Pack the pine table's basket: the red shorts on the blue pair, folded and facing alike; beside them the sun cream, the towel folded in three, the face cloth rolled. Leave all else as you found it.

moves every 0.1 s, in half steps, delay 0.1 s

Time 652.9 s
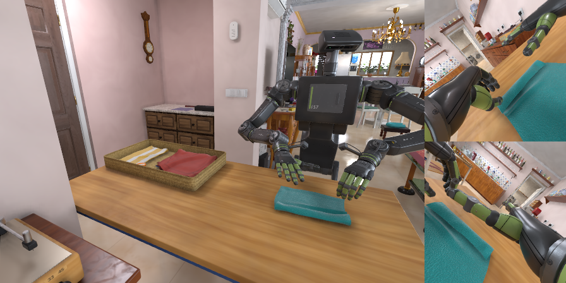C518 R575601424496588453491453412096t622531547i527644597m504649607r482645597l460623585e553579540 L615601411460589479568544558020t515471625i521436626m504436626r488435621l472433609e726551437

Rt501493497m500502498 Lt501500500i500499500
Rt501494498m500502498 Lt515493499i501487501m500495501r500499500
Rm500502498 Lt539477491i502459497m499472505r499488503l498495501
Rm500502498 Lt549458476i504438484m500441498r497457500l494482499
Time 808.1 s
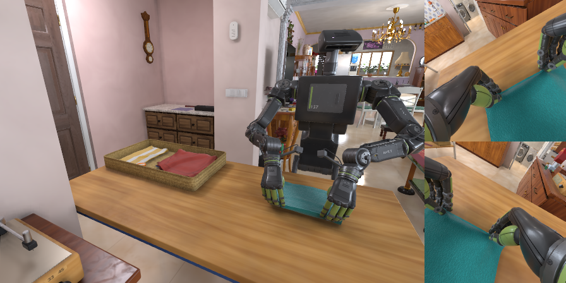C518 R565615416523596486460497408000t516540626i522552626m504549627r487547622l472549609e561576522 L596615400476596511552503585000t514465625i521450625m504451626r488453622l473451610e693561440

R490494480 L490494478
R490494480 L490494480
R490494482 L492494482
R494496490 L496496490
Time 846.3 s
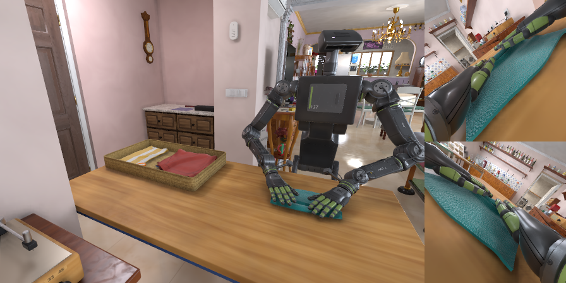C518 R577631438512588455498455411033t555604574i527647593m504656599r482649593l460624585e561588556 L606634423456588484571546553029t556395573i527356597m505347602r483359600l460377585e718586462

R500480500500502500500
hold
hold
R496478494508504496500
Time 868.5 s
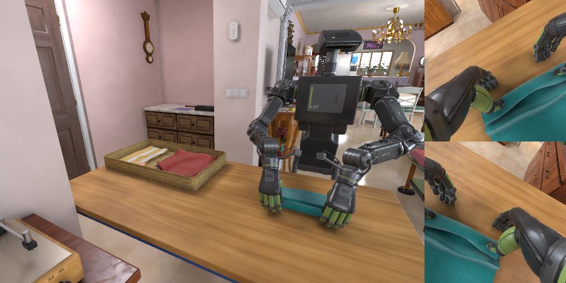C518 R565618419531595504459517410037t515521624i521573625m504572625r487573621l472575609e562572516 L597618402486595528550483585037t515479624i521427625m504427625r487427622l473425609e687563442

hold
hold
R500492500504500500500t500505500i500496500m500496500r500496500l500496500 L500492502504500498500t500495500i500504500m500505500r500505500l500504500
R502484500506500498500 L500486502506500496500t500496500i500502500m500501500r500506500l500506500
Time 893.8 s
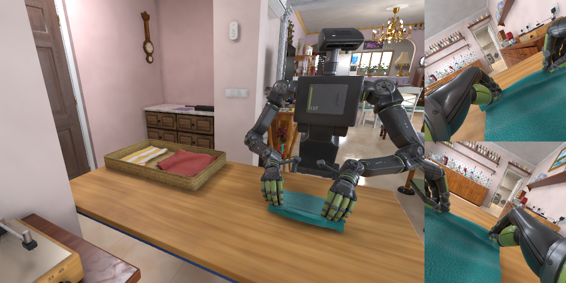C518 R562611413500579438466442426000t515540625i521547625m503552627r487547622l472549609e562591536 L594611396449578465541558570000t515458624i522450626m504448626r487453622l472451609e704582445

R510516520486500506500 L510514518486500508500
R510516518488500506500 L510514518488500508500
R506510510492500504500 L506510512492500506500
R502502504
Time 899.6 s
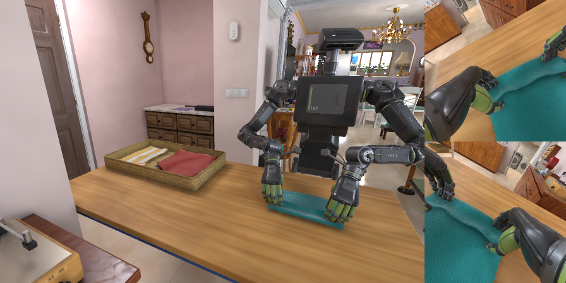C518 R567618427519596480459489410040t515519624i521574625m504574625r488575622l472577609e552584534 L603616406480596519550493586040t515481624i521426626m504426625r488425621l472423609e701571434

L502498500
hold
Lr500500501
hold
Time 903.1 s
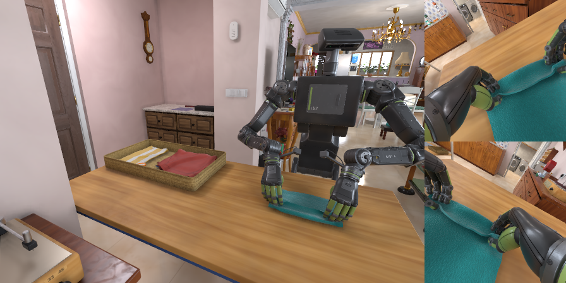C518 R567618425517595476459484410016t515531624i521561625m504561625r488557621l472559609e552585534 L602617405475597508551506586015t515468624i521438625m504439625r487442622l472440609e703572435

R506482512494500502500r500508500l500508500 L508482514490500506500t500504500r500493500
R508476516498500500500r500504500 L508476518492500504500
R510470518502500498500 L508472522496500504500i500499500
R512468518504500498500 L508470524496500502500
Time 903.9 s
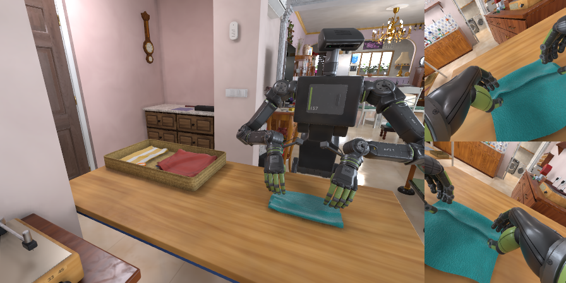C518 R571610433517595474459483410025t515527624i521567625m504567625r488568621l472570609e551585540 L605609414470595499550517585026t515474624i521433625m504433625r488432622l472431609e709575438

R524508540 L518508546504502498500
R524508540502500498500 L518508546
R524508540504500498500 L518508546502500498500
R524508540 L518508546
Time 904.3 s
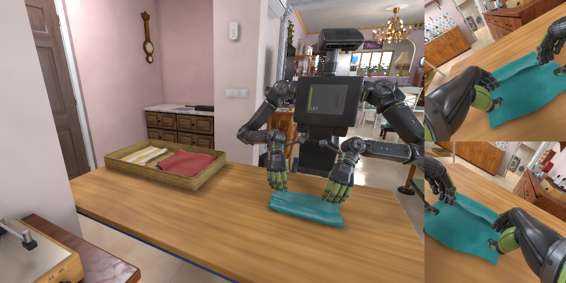C518 R576612442518595476459485410025t515527624i521567625m504567625r488568621l472570609e552586547 L609611424471596501551514585026t515474624i521433625m504433625r488432622l472431609e713577441

R518506530 L514504536502500498500
R510502516 L508502518
hold
R500498500
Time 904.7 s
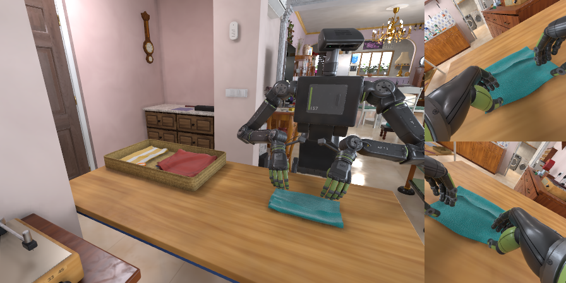C518 R580613448518596477459487410025t515527624i521567625m504567625r488568621l472570609e553587551 L612612431472596502551513585026t515474624i521433625m504433625r488432622l472431609e715579443

L500498500
hold
R502498502 L500498502
R502506500 L500506502
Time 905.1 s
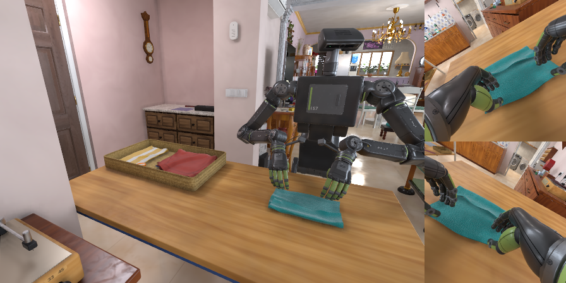C518 R580613448518596478459487410025t515527624i521567625m504567625r488568621l472570609e553587551 L612613431472596503551512585026t515474624i521433625m504433625r488432622l472431609e715579443

R500516500 L502516502500500502500
R500520498502498500500 L502520502
R502518498 L502518502
R502512500e498498500 L500512502
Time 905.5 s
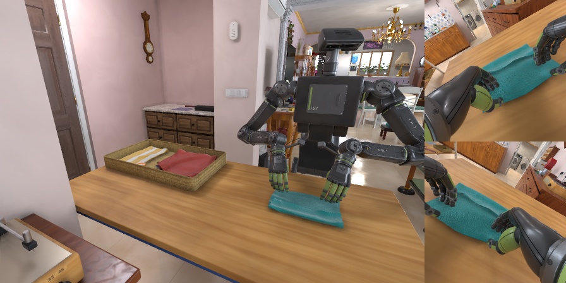C518 R580617447518596479459488409025t515527624i521567625m504567625r488568621l472570609e554587551 L612616431471596503551513585026t515474624i521433625m504433625r488432622l472431609e715580444

R500506502 L500508502
R498504502 L500506502
R500504500 L502506502
R502502500502500500500 L502502502502500500500
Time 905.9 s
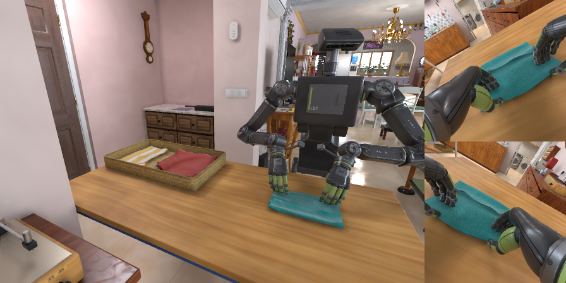C518 R580619447518596479459488409025t515527624i521567625m504567625r488568621l472570609e554587551 L612618431471596503551513585026t515473624i521433625m504433625r488432622l472431609e715581445

hold
L500500500
hold
hold
R500500502498502498500 L502502500498498498500t499501500
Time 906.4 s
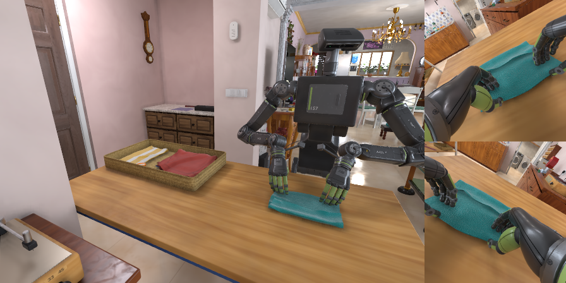C518 R580619447518596480459488409025t515527624i521567625m504567625r488568621l472570609e554587551 L612619431471596504551512585026t515473624i521433625m504433625r488432622l472431609e715580445

R500502502
Lt499501500
hold
hold
R500502500498500502500t500504500i500496500m500495500r500495500l500495500 L502504500498500500500t499496500i500505500m500505500r500505500l500505500
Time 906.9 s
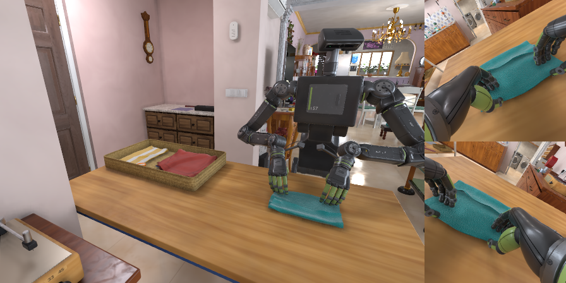C518 R580620447519596478459488410025t515527624i521567625m504567625r488568621l472570609e554588552 L612619431472596503550512586026t516474624i521433625m504433625r488432622l472431609e715581445

L502506500498502502500
R502502502496500502500m500495500l501494500 L504506502496502504500i500505500m500505500r500505500l500505500
R502502504494500504500t499503500i500496500m500495500r500495500l501494500 L504506502494500504500t499496500i500505500m500505500r500505500l500506500
R502502504494500504500t499503500m500495500l500494500 L504506502492500502500i500505500m500505500r500505500
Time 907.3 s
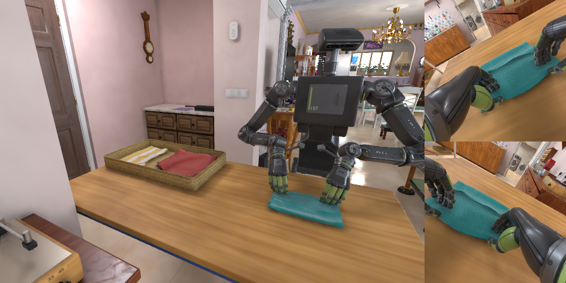C518 R580620447517595476459485410017t516531624i521563625m504562625r488563621l472564610e555588552 L612619431470595501551515585017t516470624i521438625m504438625r488437622l472436609e716581446

R500502502492500502500i500496500m500495500r500495500l500494500 L502506502492500502500t499497500i500506500m500505500r500506500l500506500
R500502502494500502500t500503500i500496500m500495500r500495500l500494500 L502506502494498504500t499497500i500506500m500505500r500506500l500506500
R500502504494500502500t500503501m500495500r500495500l500494500 L502506500494498504500t499497500i500506500m500505500r500506500l500506500
R502502502494500502500t500503500i500496500m500494499r500495500l500494500 L504506500494500502500t499497501i500506500m500505500r500506499l500506500
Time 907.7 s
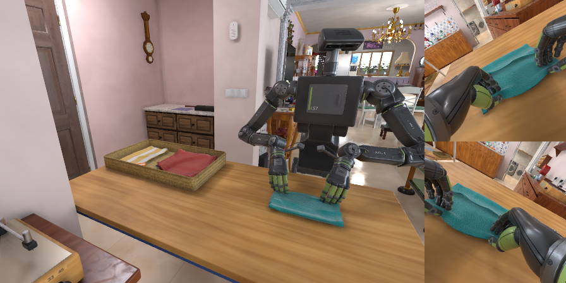C518 R580619447515594471460479411010t515534624i521559625m504558626r488558622l472557610e556588555 L612619431467594496550521584007t516466624i521444626m504444625r488444622l472443609e717582447

R500504502496500502500t500504500i500496500m500494499r500495500l500494500 L504506502494500502500t499496500i500506499m500506500r500506499l501506500
R500504502498500502500t499505499i500496500m500494499r500495500 Lt499495500i500507498m500506500r500506499l501505500
Rt499505500i500495500m500494500r500494500l501497499 Lt499493499m500506499r500505500
Rt499504500i500495500m500494499r500494500 Lt499497499i499503499m500502499
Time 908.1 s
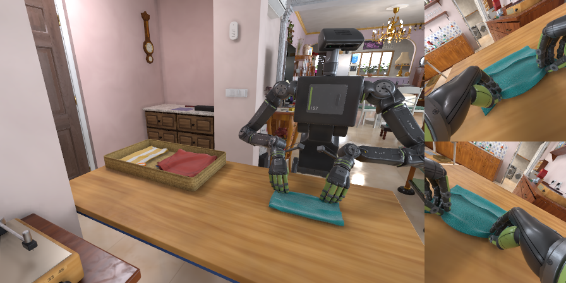C518 R580619447514594468460476412001t516538624i521554625m503553626r488553622l472550610e556589556 L612618431466594493550524583001t516464625i522449626m504448627r487450621l473450610e718583449

Rt499505500i500495500m501498499 Lt499491497i499506498m501504498
Rt499507500i500494499 Lt500487495i498508497m501505497
Rt499506498i500497498m501496498 Lt500485495i499509496
R500504504t500511496i499494498m500494498r500497498 L502506500i499509497
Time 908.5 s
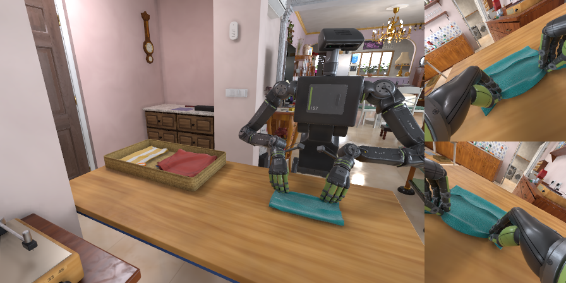C518 R580619447514594468460475412000t516539626i522551626m504552626r487549623l473549609e556589556 L612618431466594493550524583000t516464625i521449626m504449626r487452622l473451610e718583449

R500498504502502500500t500515494i499493497m500492497 L502500498m500505498e502494494
R500492504 L504492498
R498486504 L504488498
R498478504t500515495m501493497 L502480500
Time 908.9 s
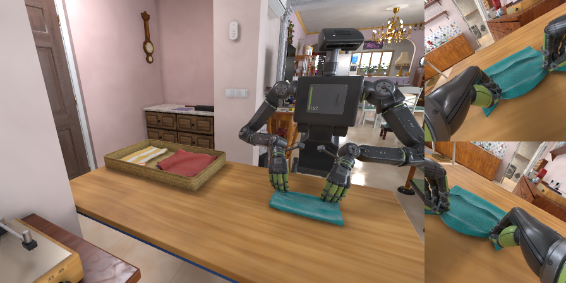C518 R580618448514594469459476412000t516539625i521547624m503550626r487547621l473549609e557589556 L612618431466594493550524584000t516463625i522451625m504450626r488453622l473451610e718582448

R500460502 L500460500
R500442500502500500500 L500442498502500500500
R500436498t501516495i499496498 L498434496
R500434496502500498500 L498434496502500498500e486478472
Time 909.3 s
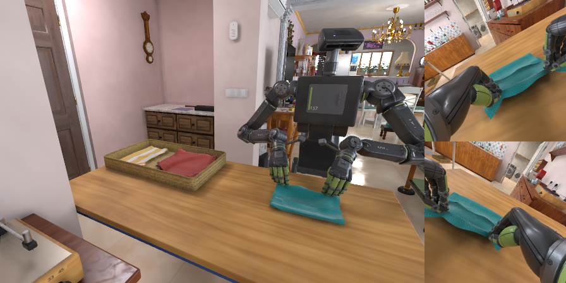C518 R579609448514594469459477412000t515539625i521547624m503550626r487547621l473549609e554587555 L612609431466594494550523584000t516460624i522452625m504450626r488453622l473451610e717580445

R500434498502500498500 L498434498502500498500e484476470
R500434500502500500500 L500434498502500498500e482478474
R500436500502500500500 L500434500e482478476
R500436500502500500500i500495498 L500434500502500500500
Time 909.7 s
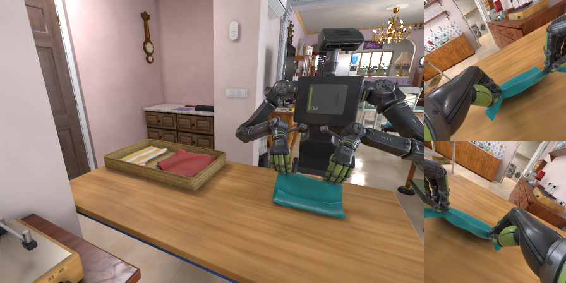C518 R579595447515594470459479411000t515539625i521547624m503550626r487547621l473549609e551585548 L612595430468594495550521584000t516460624i522452625m504450626r488453622l473451610e714575440

R502434504502500500500 L502434504
R506432510e482480462 L506434510
R508432514 L508432514
R508434516 L506432516
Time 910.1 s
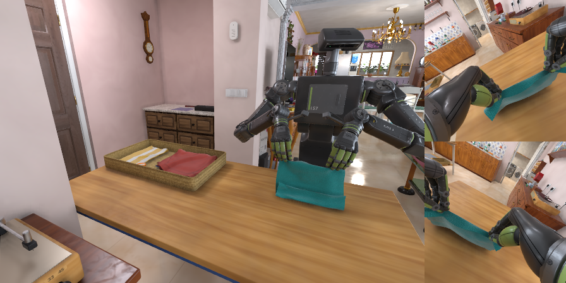C518 R580581448515595471459480411000t515539625i522547624m503550627r487547621l473549609e547581540 L613581431467594496550521584000t516460624i522452625m504450626r488453622l473451610e710571435

R508434514 L506434516
R508434514 L508436516e472468476
R510444516 L508442516
R510452516498500502500 L510450516498500500500
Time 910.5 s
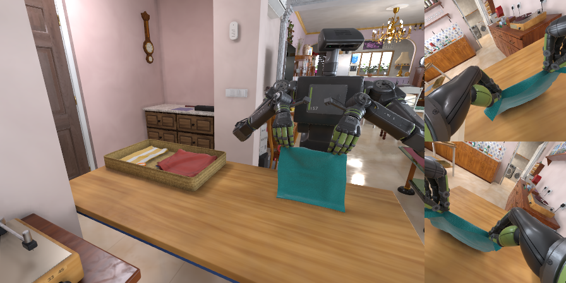C518 R581567451515595471459479411000t515539625i522547624m503550627r487547621l473549609e545577531 L614567434467594496549521584000t516460624i522452625m504450626r488453622l473451610e704566431

R510454516496500502500 L510456518496500502500
R510458516496500502500 L508460516496500502500
R506474512 L504474510
L502490504
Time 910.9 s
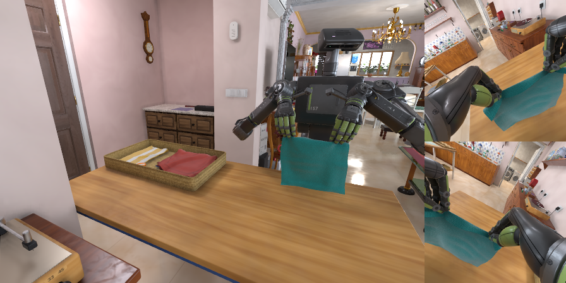C518 R583558454514594469459477412000t515539625i522547624m503550627r487547621l473549609e544573525 L616558437466594493549524584000t516460624i522452625m504450626r488453622l473451610e699561428

hold
hold
L502498502
hold
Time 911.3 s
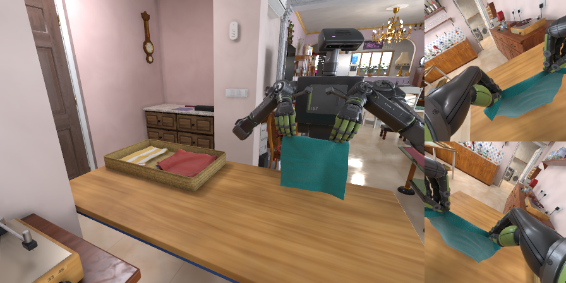C518 R583558454514594469459477412000t515539625i522547624m503550627r487547621l473549609e544573524 L616558437467594494549523584000t516460624i522452625m504450626r488453622l473451610e698561428

hold
hold
hold
hold
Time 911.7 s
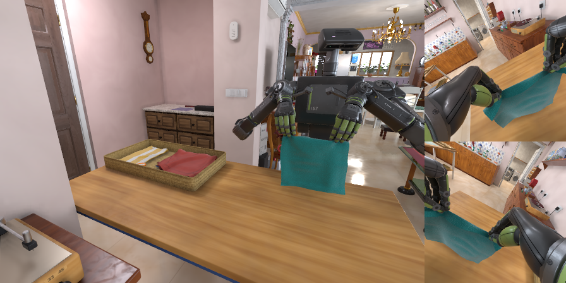C518 R583558454514594469459477412000t515539625i522547624m503550627r487547621l473549609e544573524 L616558437467594494549523584000t516460624i522452625m504450626r488453622l473451610e698561428

hold
hold
hold
hold
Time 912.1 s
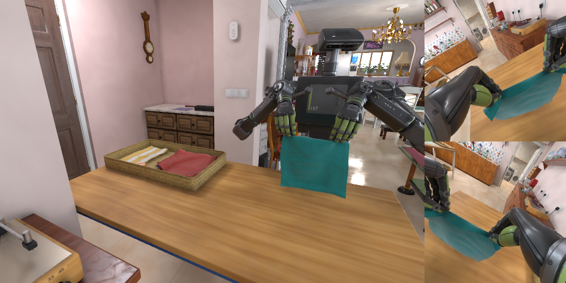C518 R583558454514594469459477412000t515539625i522547624m503550627r487547621l473549609e544573524 L616558437467594494549523584000t516460624i522452625m504450626r488453622l473451610e698561428

hold
hold
hold
hold
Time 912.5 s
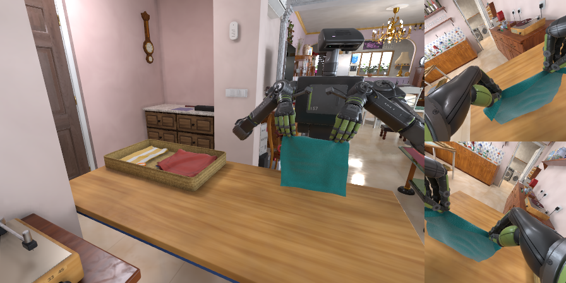C518 R583558454514594469459477412000t515539625i522547624m503550627r487547621l473549609e544573524 L616558437467594494549523584000t516460624i522452625m504450626r488453622l473451610e698561428

hold
hold
hold
hold
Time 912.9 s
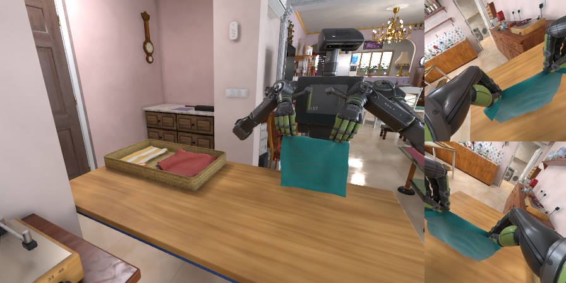C518 R583558454514594469459477412000t515539625i522547624m503550627r487547621l473549609e544573524 L616558437467594494549523584000t516460624i522452625m504450626r488453622l473451610e699561428

hold
hold
hold
hold
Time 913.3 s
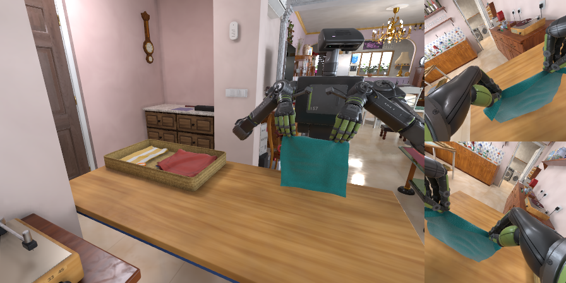C518 R583558454514594469459477412000t515539625i522547624m503550627r487547621l473549609e544573524 L616558437467594494549523584000t516460624i522452625m504450626r488453622l473451610e698561428

hold
hold
R496510490498500500500 L496510492498500502500
R490522480496500502500 L492522482496500504500
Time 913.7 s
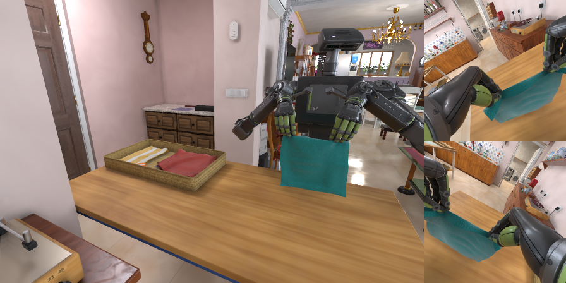C518 R583558454514594469459477412000t515539625i522547624m503550627r487546621l473549609e544573524 L615558437466594493549524584000t516460624i522452625m504450626r488453622l473451610e699561428

R488528478496498502500 L490528478
R490528476496498500500 L488528478498500502500
R486528472496500500500 L486528474496500502500
R484528468496500502500 L486526468496500504500
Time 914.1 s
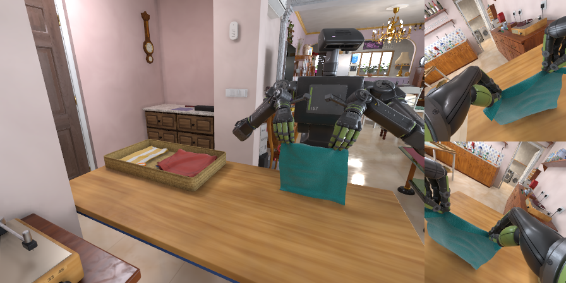C518 R580565448514593467460474412000t515539625i522547625m503550627r487546621l473549609e544576529 L612565432465593492549526583000t516460624i522452625m504450626r488453622l473451610e702564429

R484526466494500502500 L484526464496500504500
R484526466494500502500 L484526464494500502500
R482526466494500502500 L484526466494500502500
R482526466494500502500 L482528466496500504500e510504504
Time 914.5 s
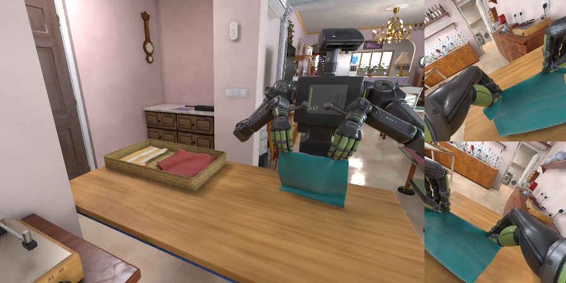C518 R576571440512592463460471413000t515540625i522547625m503550627r487546621l473549609e546578532 L608571424463592488549530582000t516460624i522452625m504450626r488453622l473451610e705566431

R482534462494500502500 L480534462496500504500
R480540460494500504500 L482540458494500504500
R480544458494500504500 L480544458494500504500
R480542458494502502500 L480544458494500504500
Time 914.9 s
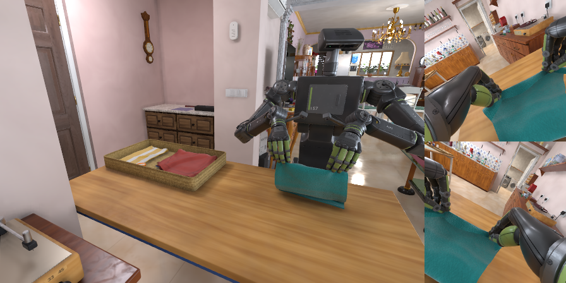C518 R571579432510591460461467414000t515540625i522547625m503550627r487546621l473549609e548580534 L604579415461591485548534581000t516460624i522452625m504450626r488453622l473451610e707568433

R480542460494502502500e510506498 L480542460494500504500
R480544460492500502500 L480544460494500504500
R480542464492500504500 L482542464494500504500
R482542468492500504500 L484542468494498504500
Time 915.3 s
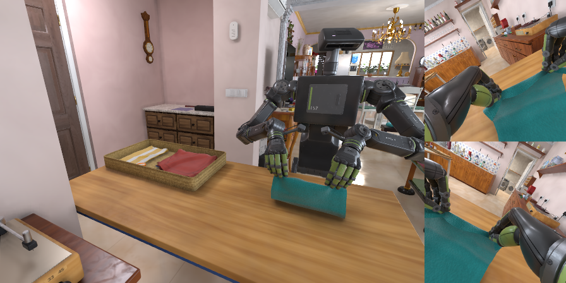C518 R566589422509589456462462416000t515540625i522547625m503550627r487546621l473549609e550582533 L599589405459589482547538580000t516460624i522452625m504450626r488453622l473451610e706571435

R484540470492500504500 L486540470492498504500
R484540470492500502500 L486540470492500504500
R486538468492500502500 L484538470492500504500
R486538470492500504500 L486538468492500506500e484512508
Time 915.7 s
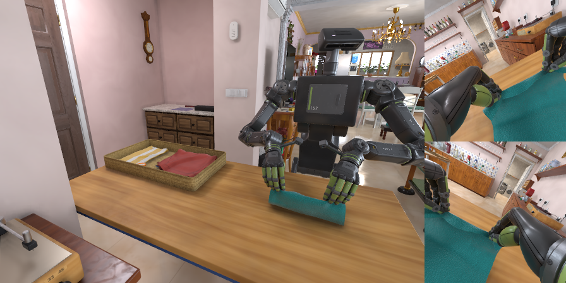C518 R562599415507587451463457418000t515540625i522547625m503550627r487546621l473549609e553584532 L595598398457587477546543578000t516460624i522452625m504449626r488453622l473451610e704575437

R486536474490502504500 L488538474492500506500e486514510
R490534480490502504500 L492536480490500506500e488518516
R492534484490500506500 L492534484490500506500
R492532486490500506500 L492530486490498506500
